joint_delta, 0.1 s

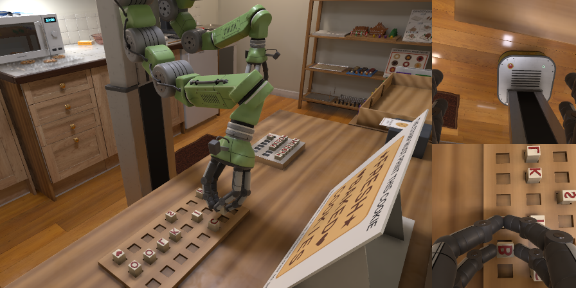R joints 22 14 37 52 113 117 -57, 525 -502 65, -8 -46 -88, -99 16 0, 0, tips 18 -7 146, 18 6 146, -18 17 147, -18 -15 147. L joints -4 -59 89 86 114 155 -153, 343 181 127, 0 0 -100, 0 -100 0, 126, tips 18 74 147, 18 -74 147, -18 -74 147, -18 74 147. Torso joints 770. Base. Camera 773 -978 486, -42 78 -46, 89 46 -2

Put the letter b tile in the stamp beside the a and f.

R497497508501494510494500t500502499i500497498m500495499r500506498 B500500500
